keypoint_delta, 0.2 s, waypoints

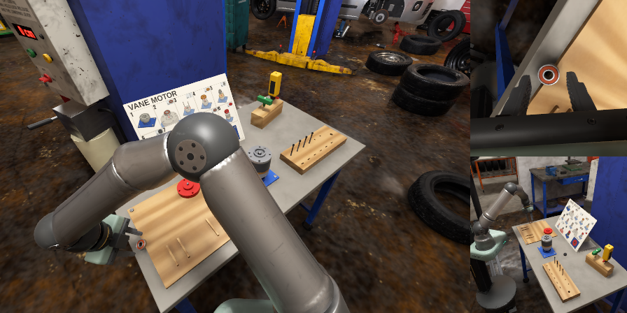R -292 610 255, 24 93 27, 18 -32 93, 45. Base. Head 2 45. Camera 645, 0 71 70, 100 0 0

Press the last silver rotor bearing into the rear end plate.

R508515502494501506495499505 B500500500 E499500
